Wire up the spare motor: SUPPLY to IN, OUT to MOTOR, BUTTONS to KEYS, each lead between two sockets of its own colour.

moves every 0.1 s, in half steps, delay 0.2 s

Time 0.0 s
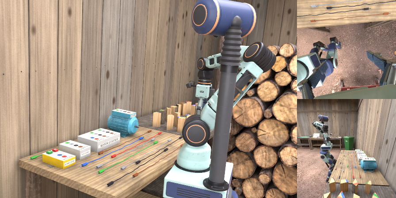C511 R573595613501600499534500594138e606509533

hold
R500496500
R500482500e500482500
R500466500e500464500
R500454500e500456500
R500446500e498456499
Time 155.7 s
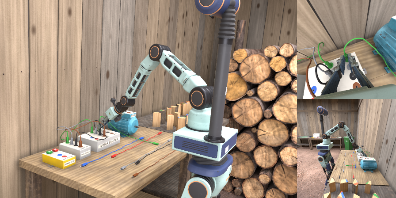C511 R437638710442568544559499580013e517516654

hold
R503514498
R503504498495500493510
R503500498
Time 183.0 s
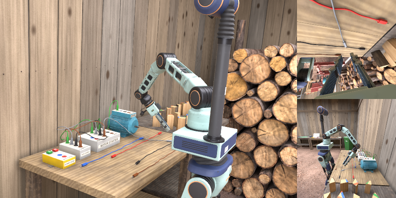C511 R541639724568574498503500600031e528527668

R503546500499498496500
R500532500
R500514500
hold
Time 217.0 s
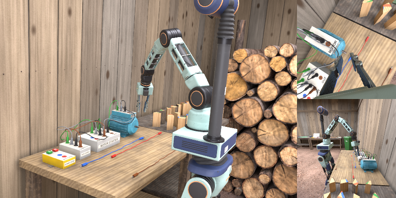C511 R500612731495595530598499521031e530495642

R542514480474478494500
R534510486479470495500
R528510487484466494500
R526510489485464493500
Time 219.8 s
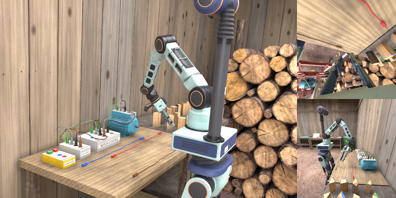C511 R547627712560578519470499595031e524503648

R543516484500462497500
R543522484502462499500
R538526485502462499500
R526524489500470500500e447528467
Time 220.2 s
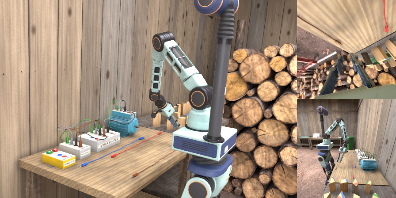C511 R556630709555575537444499583031e521500641

R515520494500478500500e455530478
R514518495499482498500e473524493
R515518494499482498500e506506518
R518526494500478500500e546492553
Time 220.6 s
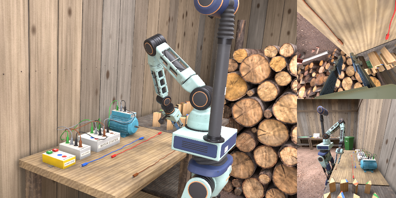C511 R562635706546575548428500570031e510505634

R513538498500472500500e565496577
R506548501501474502500
R498554501501482502500
R497548500
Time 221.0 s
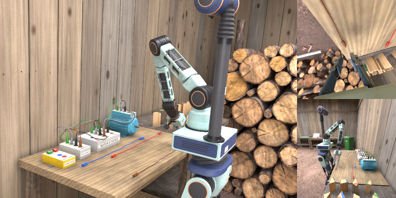C511 R565642705538575555417501556031e517506644

R497534500
R499520498
hold
hold
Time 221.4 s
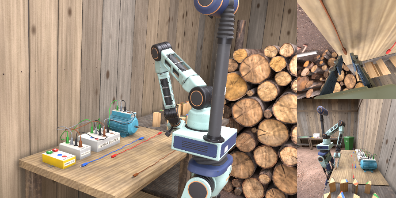C511 R565651705534575557414500552031e520513654

R501500502500498500500
hold
R502500499
hold
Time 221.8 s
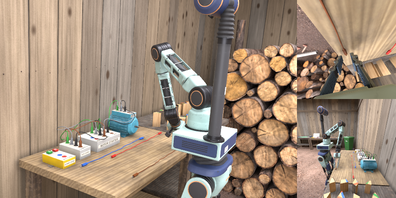C511 R565651705534575557414500551031e520514655

hold
R499506496497500502492
R500514493493498505500
R501522494
R500524497497500502500
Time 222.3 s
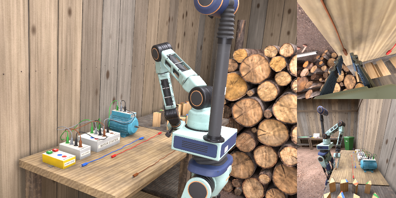C511 R565652704533576556414500551029e521514655

R499516498
R500504500
hold
R500500500500500500484
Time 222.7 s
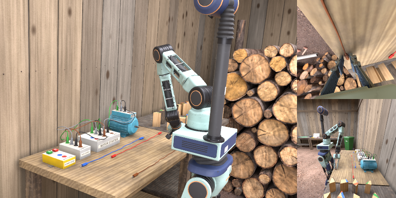C511 R565656703532578554414500550023e523516659

hold
hold
hold
hold
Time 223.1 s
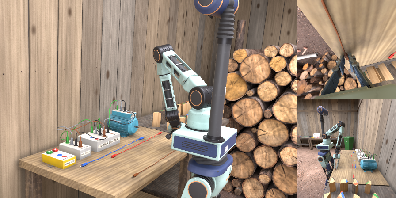C511 R565656703532578554414500550014e523516659

hold
R500496500
R500468500498500501500
R500436500497504502500e508436453
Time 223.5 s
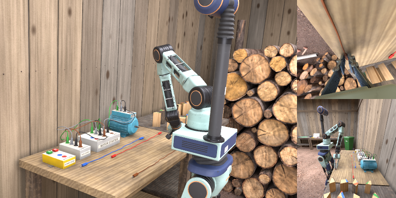C511 R565656703532578554414500550013e523516659

R493422497489514505500
R484426494481522508500
R468444493479528512500
R455458493482530516500e395524398
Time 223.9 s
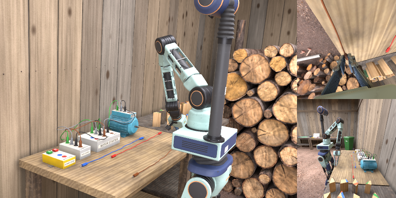C511 R565643703532582548417500556013e524504649

R445468495484528516500e399548415
R447476491484528516500
R443482492484530519500
R443488489484532519500
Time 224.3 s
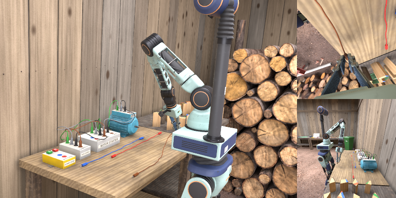C511 R555634701530591529431500573013e507505629

R443492489485532520500
R441494490487530519500
R443494492488530521500
R441494490489530523500
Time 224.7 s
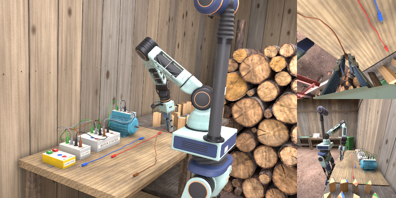C511 R542631699522597513451500587013e501511625

R440492491491530526500e524478517
R440492491493530525500e525476514
R441492490493530525500
R440490491495530523500
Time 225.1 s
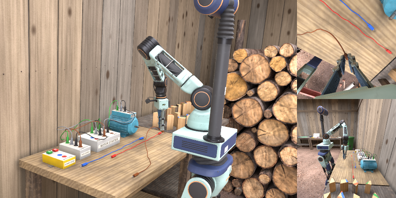C511 R529629697507600502472500596013e503509627

R440490491497530524500
R440492491499530526500
R441492493499530526500
R441490493500530524500
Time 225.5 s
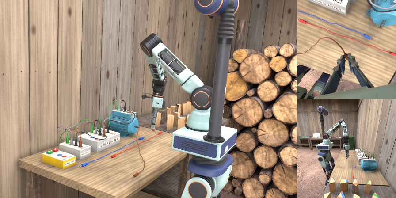C511 R516627695489599500495500600013e506506627

R441490493502530523500
R440490491503530525500
R443492492505530524500
R441490493507530524500
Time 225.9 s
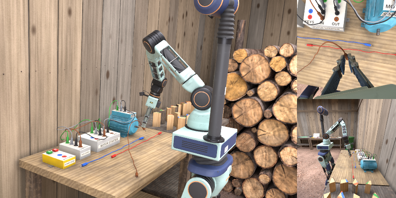C511 R502626694472596505518500598013e509502626

R440490491509530523500
R440490491509530523500
R441490493509530523500e493494466
R437492494511530522500
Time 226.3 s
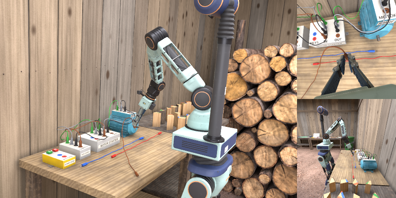C511 R489624692458589519540500591013e511497621

R429496497515524524500
R421500503517518527500e450540457
R420510515520512528500
R423518526519504526500
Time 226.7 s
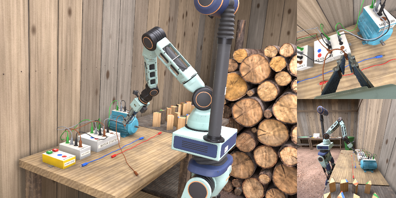C511 R475622691449578536558500582013e508498613

R439528529513500518500
R457534526507500510500
R475532513
R492526506
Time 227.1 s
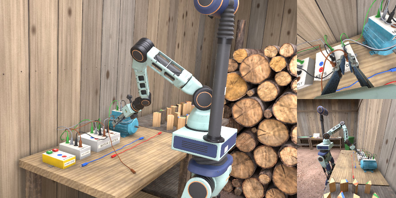C511 R460627697439565546560500580013e496512610

R500514503e490522503
R500506500
hold
hold
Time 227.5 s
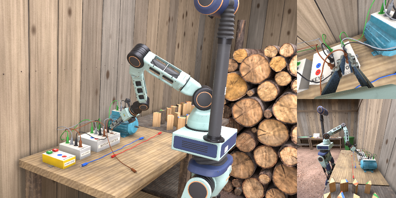C511 R458632698439564546560500580013e492519611

hold
R501504502500500503500
R501508502501500504500
R501516502
R502524499
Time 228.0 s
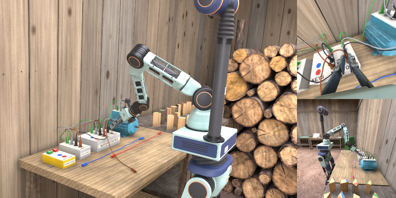C511 R458632698438564546560501580013e491520611

R500528500
R500530500
R500532500
R502536499
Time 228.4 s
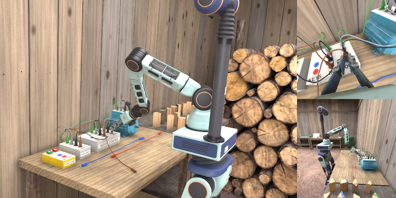C511 R458636698437562546560501580013e489524612

R502532499
hold
hold
hold
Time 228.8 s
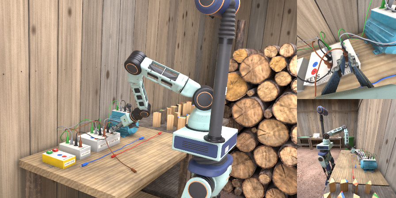C511 R458638698435560548560501580013e488528613

R502512499
R500498500494500492510e507478493
R502494499
R500494500
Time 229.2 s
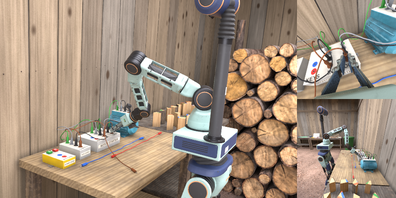C511 R458638698436561547560501580013e488527613

hold
R503496498500502500508
R518482484
R538466468500502500500
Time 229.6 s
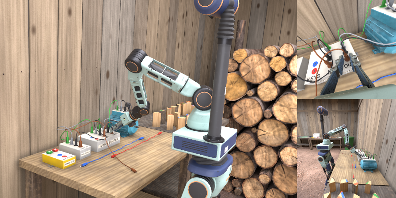C511 R458638698438563546560501580023e489525612

R552458446500502500500
R554464424500504497500e520452442
R545480409498502494500e519458427
R533496405493502490500e526458433
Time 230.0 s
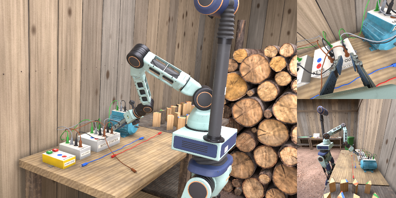C511 R465631691438563547562501579031e492518608

R525504418484504482500e541442451
R518504433479504474500
R516506440476506470500
R515504442475510471500
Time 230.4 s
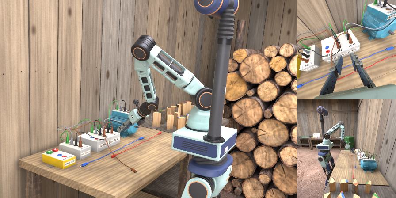C511 R474629672445570545564500577031e498507594

R516502447476514473500
R516502450475518476500
R513504453478518479500
R513502459479518481500
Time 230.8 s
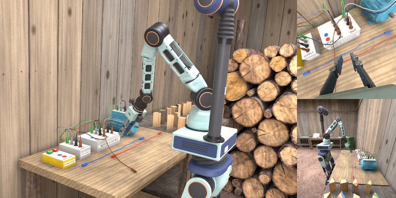C511 R477630661462585536568500573031e512492595

R511500457477518482500
R513500453474518481500e548492594
R515502445470516479500e533502577
R516506440468512479500
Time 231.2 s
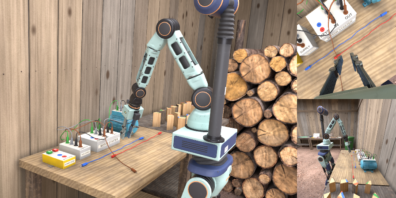C511 R480631650482596524579499562031e525485612

R516506440466506480500
R515506438464502481500
R516506437464500481500
R516506437466500480500
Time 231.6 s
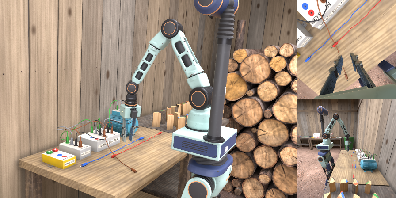C511 R484631638499600504584498554031e530486626

R515504438466500480500
R516504440466500480500
R517508441466500480500
R515512442466500480500
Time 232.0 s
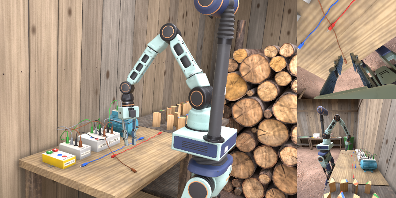C511 R487632626513598483584499554031e528492636

R513520446466500480500
R514530451468500479500
R510540463470500482500
R507544475473500483500
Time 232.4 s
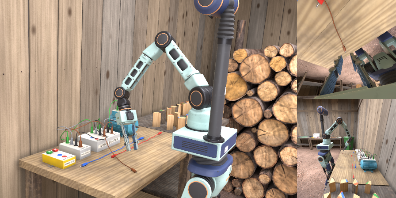C511 R491634611529585456584500555031e522503646

R505548487478500486500e473584541
R503550493487502492500e480574531
R502544499493502497500
R500532500
